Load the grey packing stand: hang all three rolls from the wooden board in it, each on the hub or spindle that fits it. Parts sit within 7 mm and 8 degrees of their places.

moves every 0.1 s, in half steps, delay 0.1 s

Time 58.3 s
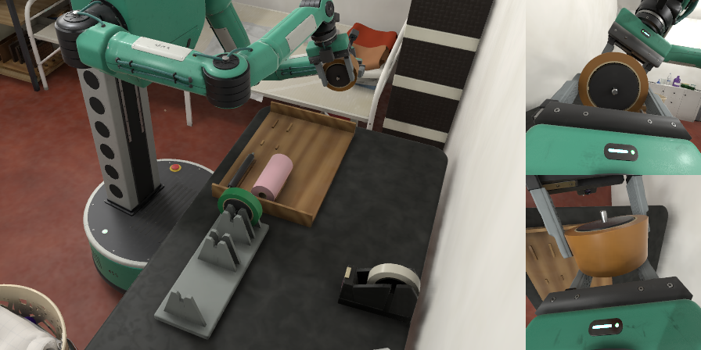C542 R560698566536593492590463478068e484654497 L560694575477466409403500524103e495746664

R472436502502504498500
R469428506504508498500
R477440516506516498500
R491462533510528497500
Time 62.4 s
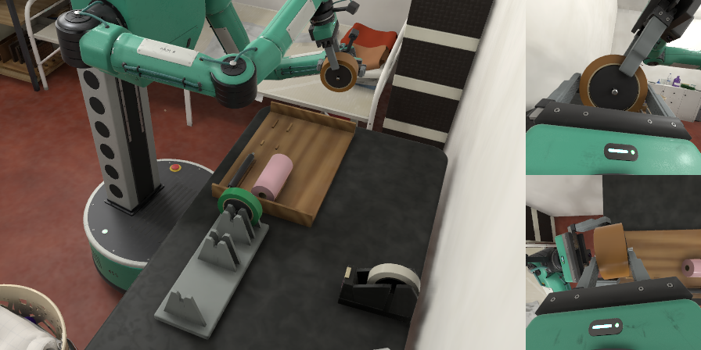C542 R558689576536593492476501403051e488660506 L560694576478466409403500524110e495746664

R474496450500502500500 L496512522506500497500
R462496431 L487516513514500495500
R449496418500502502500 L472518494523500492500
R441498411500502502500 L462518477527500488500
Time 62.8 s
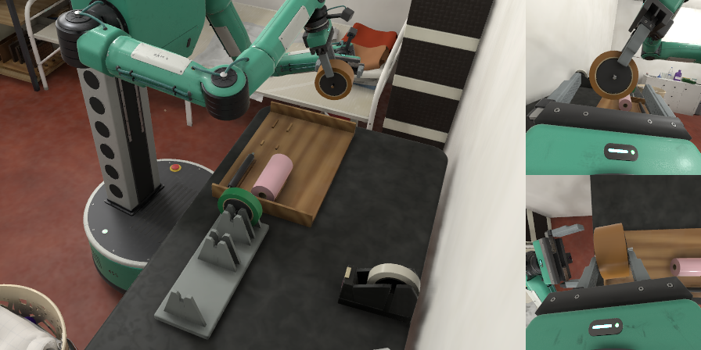C542 R552689564536593491475501403051e483661496 L559697580477474406403501524110e494745669

R437498409500504502500 L458518470531500488500
R437498409e439498417 L456518468533500489500e519484532
R439498409500504502500e433482416 L456518470533500489500e524482528
R439498409502504502500e428488422 L458516470533500489500e530478525
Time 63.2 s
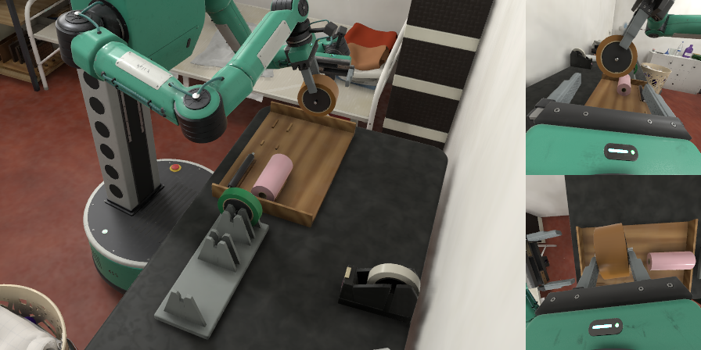C542 R539689543535593491473501404051e471662477 L550702573475499403403503525110e496742677

R437498409502504504500 L458518472533502487500
R437498407 L456518472533502487500
R437498407500502502500 L458518472533500489500
R437498407500504502500 L458518472533500489500
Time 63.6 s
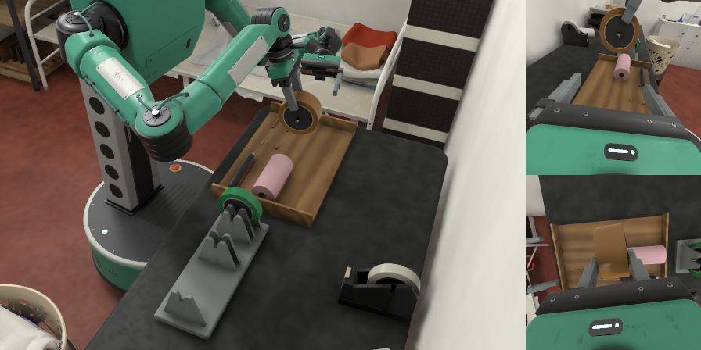C542 R528689526533594491471501404051e454662461 L542706567476522406404506526110e503737683

R437498409500504502500 L458516472533500487500
R439496411500504502500 L458516474533500487500
R439498409 L460518475533500489500
R439498409500504502500 L460518475531500488500
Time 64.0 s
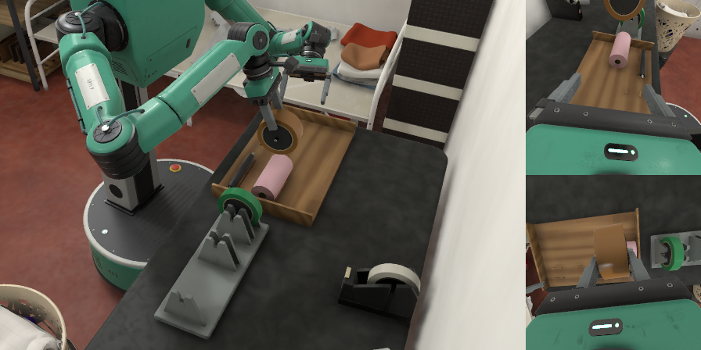C542 R514689505532594490468501405051e434663448 L533710561479547414404508528110e512731682

R439498409 L458516476531500488500
R441496411498504502500 L460516479533500489500
R439498411 L460514477533502489500e538488429
R441498411500504502500 L460514477533502489500
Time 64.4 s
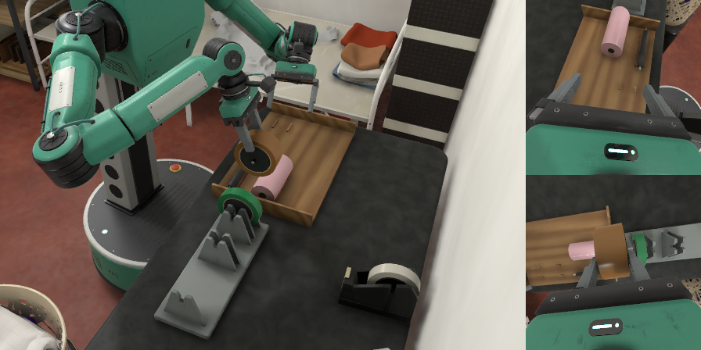C542 R501689485531595489466500406051e411663442 L524714556484568429405509529110e522727672

R441496411 L460514477533500489500
R447502417500502502500e412490499 L462514479533500489500
R454512426500502502500e430494502 L459514481533500489500e529476416
R469522439e449508506 L461514481533500489500e534460423
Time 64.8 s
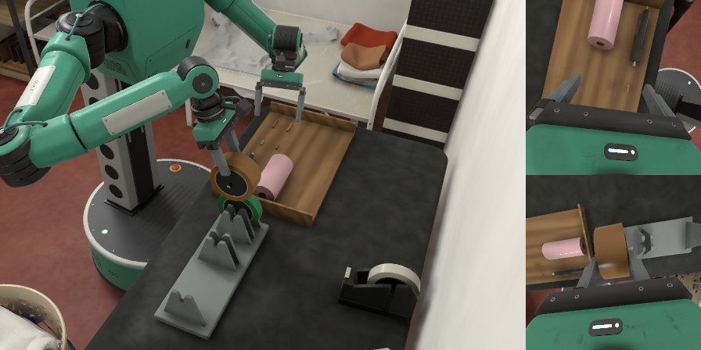C542 R488690463529595489464500407051e389661440 L515719550492587451406509533110e529725654

R484532455 L462514479531502488500e536450423
R493534467498502500500 L461522481531502488500e536448425
R496524480 L463532483531500488500e532444428
R497510492 L465542483531500488500e526444432
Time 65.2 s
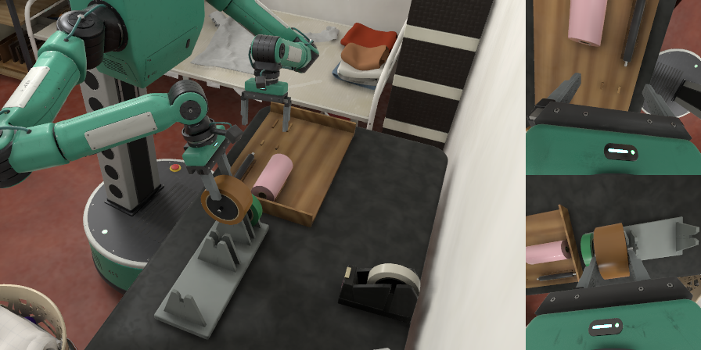C542 R484698453528595488463500407051e380663441 L506723545500597474407510535110e536715637

R498500500 L465550483529500490500e518448433
L471548486523500492500e513454443
L479534492516500495500e511460459
L488518497508500497500e508472475
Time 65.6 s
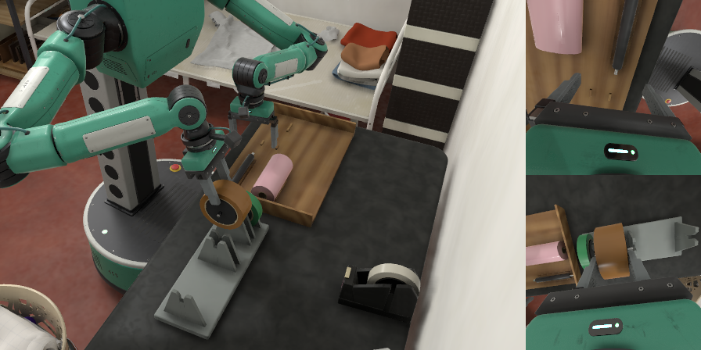C542 R484699452529595488462500407051e379663441 L500734541508600494408509537110e541703623

hold
hold
hold
hold
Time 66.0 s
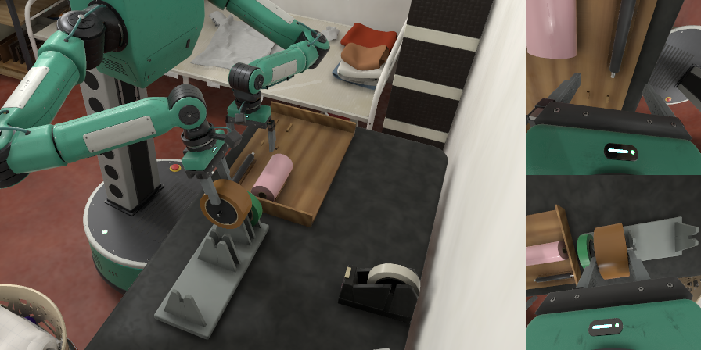C542 R484699452529595488463500407051e379663441 L499736540508600496408509537110e542700620

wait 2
R502496506 L502500504
hold
L500498504
hold
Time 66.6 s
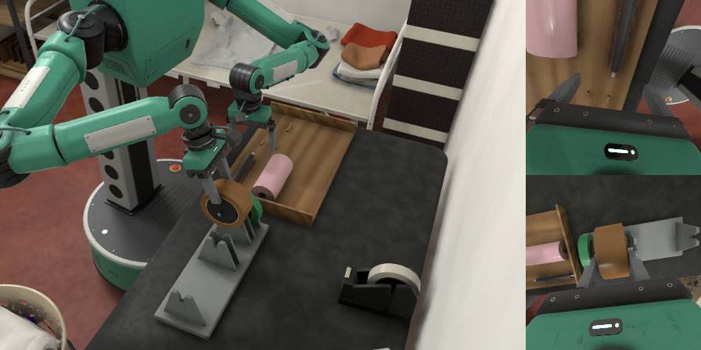C542 R484699452529595488462500407051e379664441 L499736541508600496408509537110e542700620

hold
R498500502 L500498502500500500460
R498504502 L500498502500500500460
R496512502502500500500 L500498502500500500460
R496518502502502500500 L500498502500500500460
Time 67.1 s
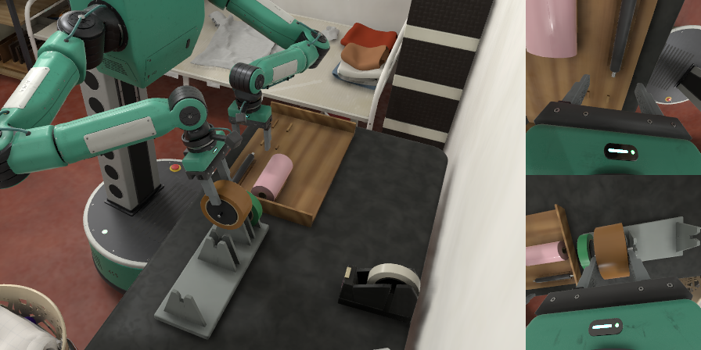C542 R484700452529595488463500407051e379664441 L499736541508600496408509537070e542700620

R498524502 L500500502500500500460
R500526504
R500526504 L500502504e504492500
R498528504 L500506502e508484501
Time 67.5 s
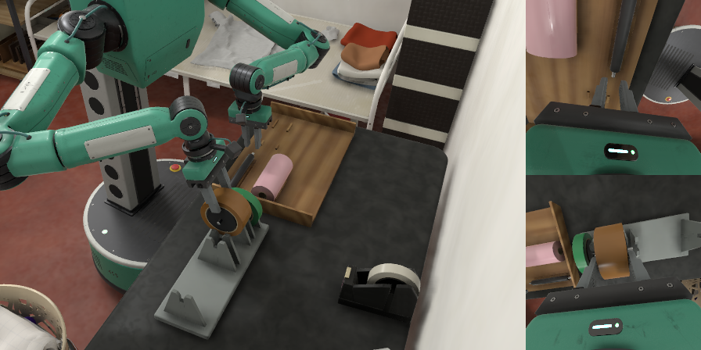C542 R484706452528595489462500408051e378665442 L499736541508600497408509537022e542700620

R498528504 L500518500e510482501
R500526502 L500528500500502500500e504492502
R500526502 L502528500
R498526504 L502522500
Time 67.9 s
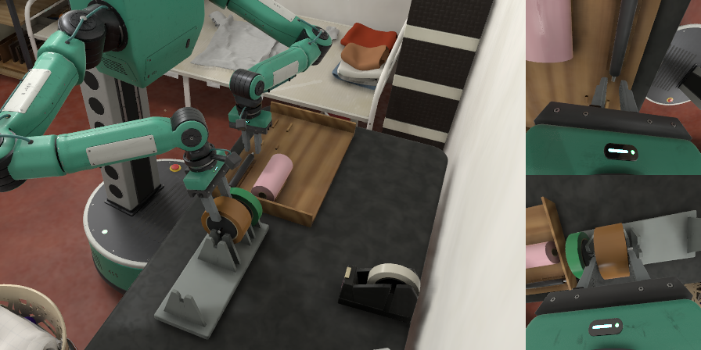C542 R484713452528595489462500408051e377667442 L499741540508600497408509538022e544697620

R498522504 L500514500
R498518502 L498506500
R500512502 L498502500
R500504502
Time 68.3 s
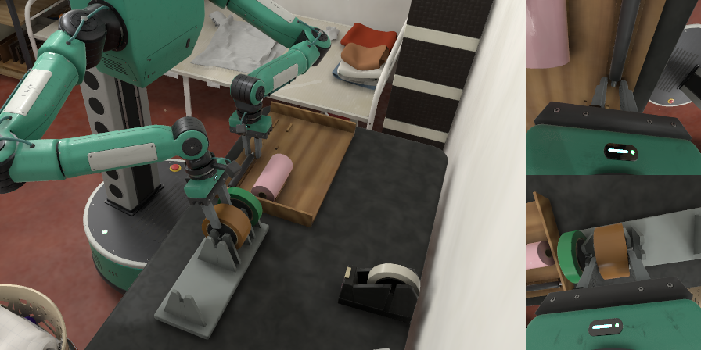C542 R484718452528595489462500408051e377668442 L500744540508600497408509538022e543698621

R500500504
hold
hold
hold
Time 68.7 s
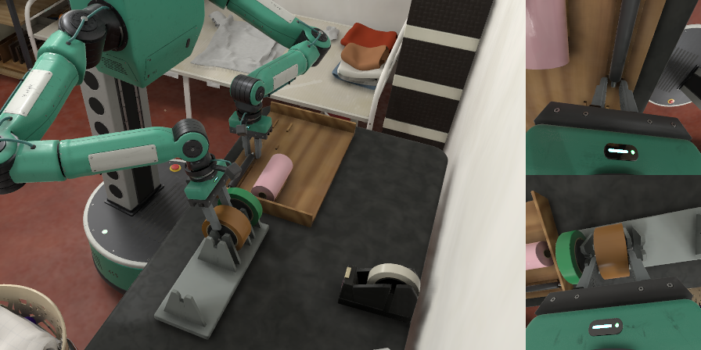C542 R484719452528595489462500408051e377668442 L499744540508600497408509538022e543698621

R498496502500500498515 L500498504500500500478
hold
L500498502
hold
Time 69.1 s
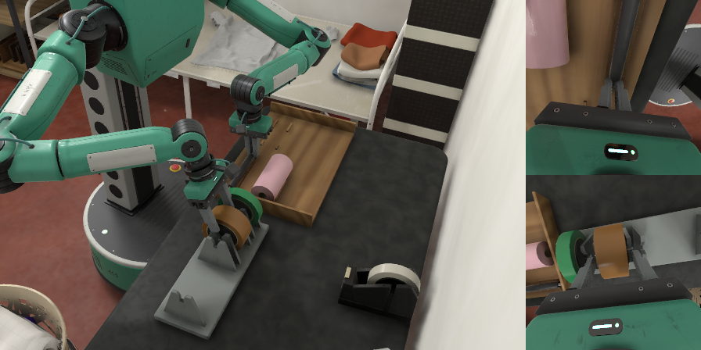C542 R483719452529595489462501408066e376668442 L500744540508600497408509538007e543698621

R500494502 L500496502
R496486504 L500488502
R491470507 L502474506
R485450509 L507456511500500502500
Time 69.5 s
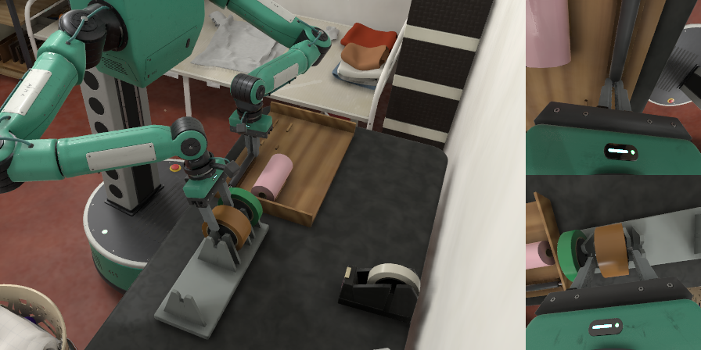C542 R483718452529595489462501408066e376668442 L500743540508600497408509538007e543698621

R487444513498494500500 L514440519e529444510
R494452522496488502500 L522428528500500504500e535432519
R506468529496480500500 L533428539502500506500e535428537
R517488538494472500500 L544434552503500508500e535428557
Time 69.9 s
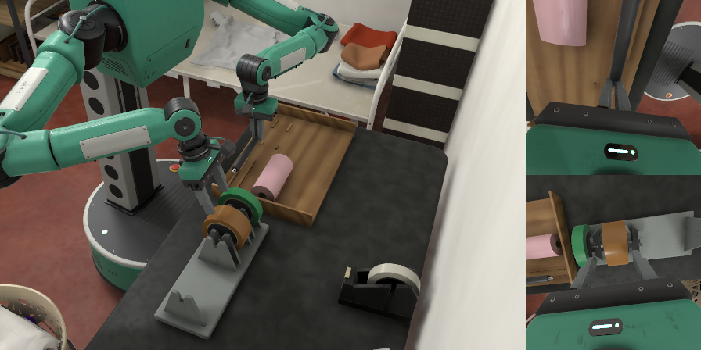C542 R481708455529595489466499406066e375665442 L503731543507600497408507538007e548688623

R523502542494468500500 L553442563503498508500e528444573
R522506544494466500500 L559450569503498508500
R522506544492466497500 L560452571505500510500
R523506542492466497500 L562454571505500510500
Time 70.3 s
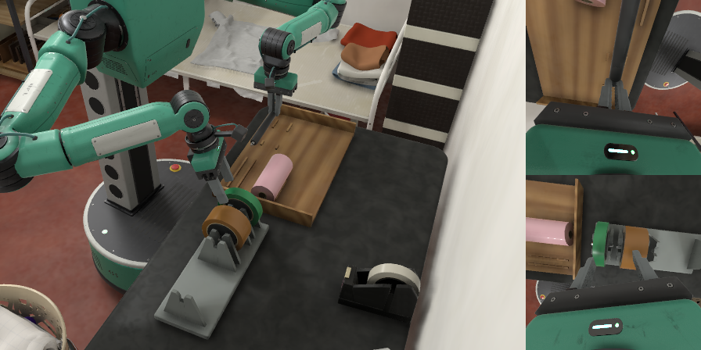C542 R486707464533594493492495400066e379667442 L516717558500600500407500538007e555676639

R523506542492466499500 L561456569505500508500
R524506544494466500500 L559456567503500508500
R524506544494466498500 L549462558503500508500
R523506542492466497500e532504499 L535474543e497478542
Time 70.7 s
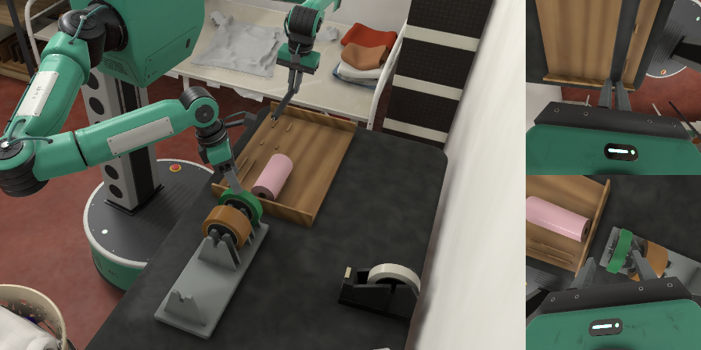C542 R491709472535594496515490402066e386669441 L527709571493600502408493538007e555670658

R521506542492466499500 L518486524502500502500e500476526
R521506540492466499500
R523508542494466498500
R523506542494466498500
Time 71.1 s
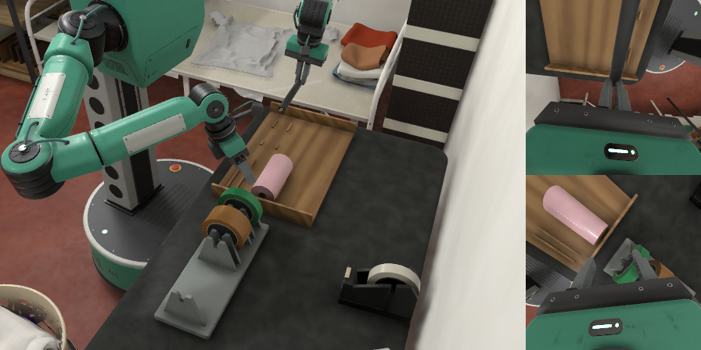C542 R497711482537593501543484411066e393671441 L533705577490599504408490538007e555666665

R523506542492466499500
R522504544492466499500
R520506544494466498500 L500498502
R521508542494466498500
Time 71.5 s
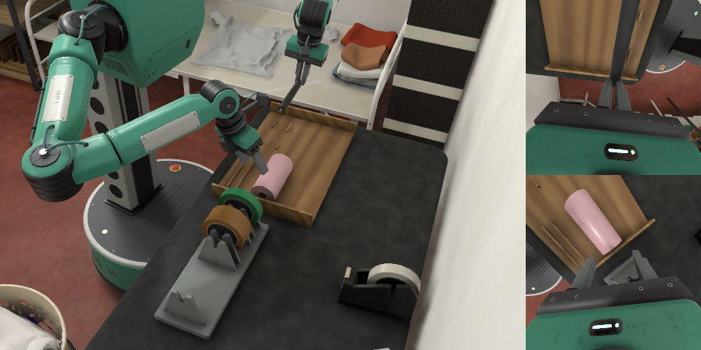C542 R502713492537593506564479426066e402673442 L533705577490599504408490538007e555666665

R523514542492466497500
R523522542492466499500
R521532542494466500500
R519542540494468498500
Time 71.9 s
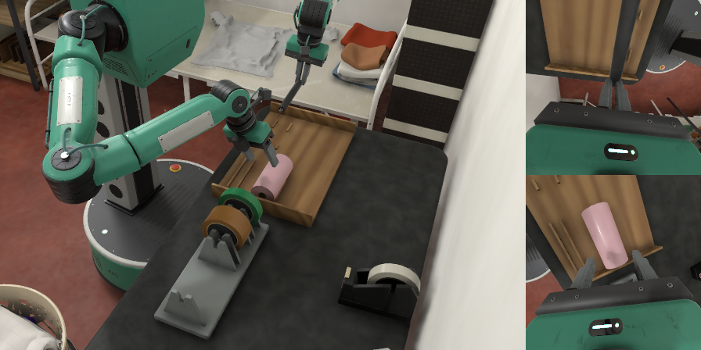C542 R507717501535593511581475447066e410676443 L533705577490599504408490538007e555666665

R515540533494474498500
R510530523496482500500
R505516512498490500500e514504505
R502504506e506496500
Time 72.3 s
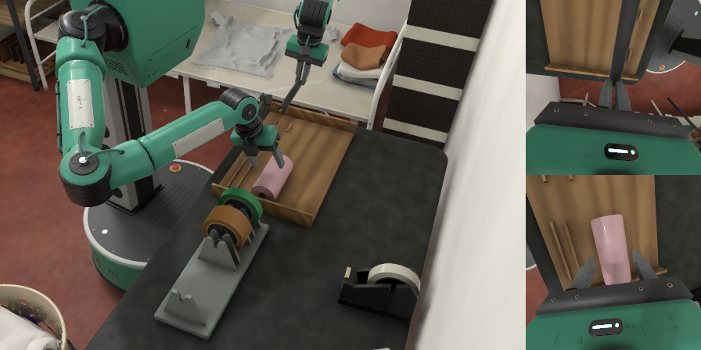C542 R511726507534593514589473463066e416680446 L533705577490599504408490538007e555666665

hold
R498498502
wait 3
R498500500
hold
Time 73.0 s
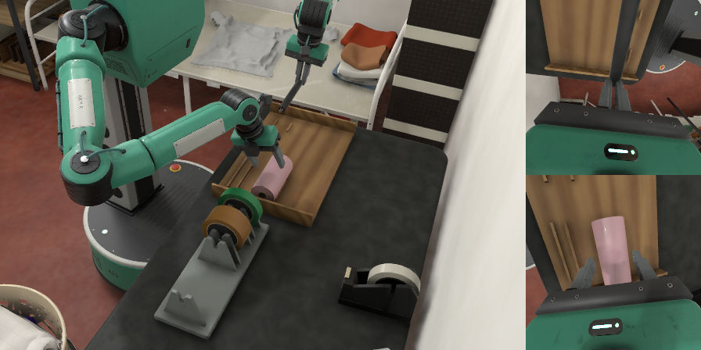C542 R511726507534593514589473464066e417680446 L533705577490599504408490538007e555666665

hold
hold
R500508502500500500518
R504520502
R508532505
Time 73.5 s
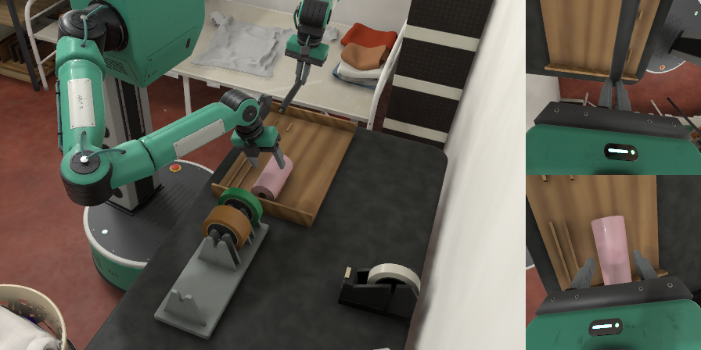C542 R511726507534593514589473464068e417680446 L533705577490599504408490538007e555666665

R511540507
R513540507
R511536507
R510526505
